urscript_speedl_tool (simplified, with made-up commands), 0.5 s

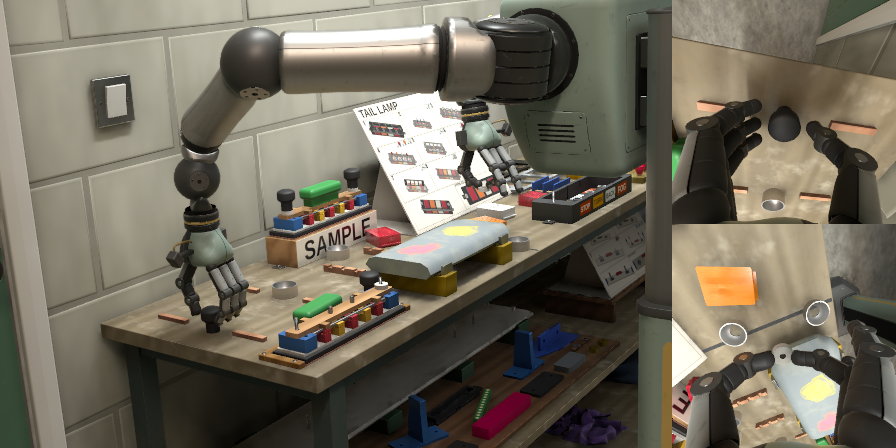R 291 463 2052, 9 99 -13, 59 -15 -79, 16, tips 0 -19 129, 23 77 145, 0 15 130, -23 77 145. L -251 544 1601, 1 100 1, -85 0 53, 52, tips 0 36 145, 23 -34 146, 0 -34 147, -23 -34 147. Base. Camera 585, -2 25 97, 100 6 0

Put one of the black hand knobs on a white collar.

right: speedl(in_tool([0.000, 0.000, 0.000, 0.00, 0.00, 0.00]), a=5)
right: rq_move(252)
right: set_thumb([0.000, 0.000, 0.000])
right: set_index([0.000, 0.000, 0.000])
right: set_middle([0.000, 0.000, 0.000])
right: set_ring([0.000, 0.000, 0.000])
left: speedl(in_tool([0.001, -0.002, 0.004, 0.00, 0.00, -0.01]), a=5)
left: rq_move(207)
left: set_thumb([0.000, -0.030, 0.000])
left: set_index([0.000, 0.030, 0.000])
left: set_middle([0.000, 0.032, 0.000])
left: set_ring([0.000, 0.030, 0.000])
set_base([0.000, 0.000, 0.000])
